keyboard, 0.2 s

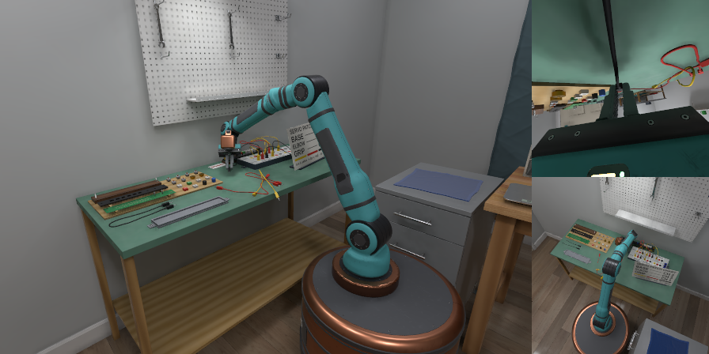R -187 459 1423, 3 64 -77, 100 0 3, 10. Base. Camera 1252, -1 34 94, 100 2 0

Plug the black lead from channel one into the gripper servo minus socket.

> d7 r16 w5 i8 e1 x3
